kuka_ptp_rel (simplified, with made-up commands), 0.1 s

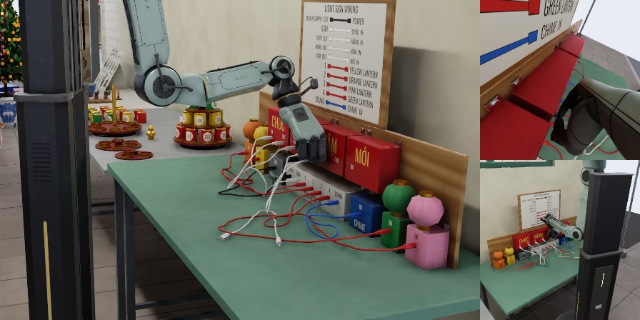R joints -25 2 98 -28 -90 96, 537 117 130, 15 24 -96, 36 -92 -17, 0, tips 23 42 129, 24 67 132, 8 55 75, -14 51 67. Torso joints 834. Base. Camera 314 -1598 546, 1 97 -23, 100 -1 2

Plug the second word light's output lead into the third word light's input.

PTP_REL {A1 0.04, A2 -0.50, A3 0.97, A4 0.01, A5 -0.38, A6 -0.25}
GRIP(5.2)
SET_thumb({thumb_x -0.5, thumb_y -3.2, thumb_z 0.0})
SET_index({index_x -0.5, index_y 4.3, index_z -0.5})
SET_middle({middle_x 0.0, middle_y -0.5, middle_z 2.0})
SET_ring({ring_x 0.0, ring_y -0.5, ring_z 2.0})
